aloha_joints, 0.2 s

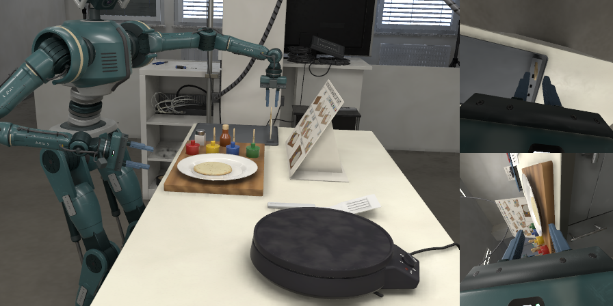R joints -37 44 -6 129 46 -6 74, 362 -197 921, 83 51 -24, -20 -12 -97, 50. L joints 96 60 -114 49 -75 79 -83, 503 572 966, -1 0 -100, 94 34 -1, 26. Torso joints 446. Base. Camera 1208 -1494 1432, -38 87 -30, 91 41 3
[1.676, 1.044, -1.986, 0.856, -1.315, 1.372, -1.453, 0.24, -0.648, 0.769, -0.101, 2.260, 0.796, -0.099, 1.293, 0.45, 0.446, 0.000, 0.000, 0.000]

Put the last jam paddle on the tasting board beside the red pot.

[1.622, 1.032, -1.979, 0.837, -1.301, 1.328, -1.461, 0.24, -0.647, 0.769, -0.102, 2.259, 0.797, -0.098, 1.293, 0.45, 0.446, 0.000, 0.000, 0.000]
